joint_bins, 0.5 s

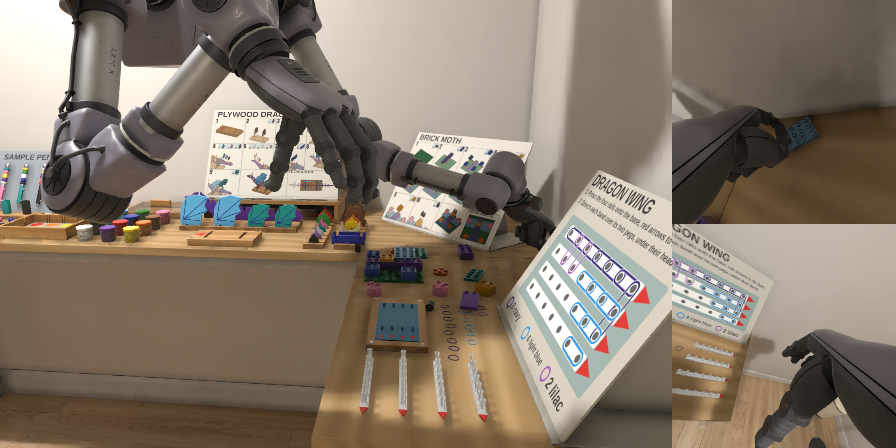R joints 7 24 133 21 -101 16, 451 -330 308, 0 0 -100, 100 0 0, 96, tips 15 -12 123, 26 105 124, 5 106 125, -16 106 122, -40 102 103. L joints 25 1 52 -34 -62 72, 580 365 41, -1 -1 -100, -50 -87 1, 0, tips 33 -78 94, 26 -110 122, 5 -41 64, -11 -38 59, -27 -36 55. Torso joints 633. Base. Camera 752 -841 414, -47 85 -25, 88 48 -1

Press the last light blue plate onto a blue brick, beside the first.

128 128 128 128 128 128 255 128 128 128 128 128 128 128 128 128 128 128 128 128 128 128 134 128 98 116 147 146 0 128 128 128 128 128 128 128 128 128 128 128 128 128 128 128 128 128 128 128
